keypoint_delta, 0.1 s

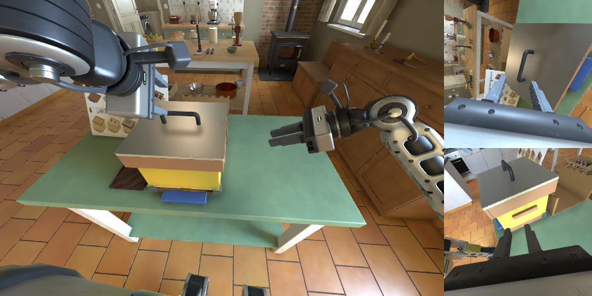R 143 268 297, -79 55 28, 32 -1 95, 28. L -132 155 301, 4 67 74, -5 74 -67, 50. Base. Head 9 46. Camera 514, 0 72 70, 100 0 0

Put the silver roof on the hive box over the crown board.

R500500500 L499499496499499499499500499 B500500500 E499500
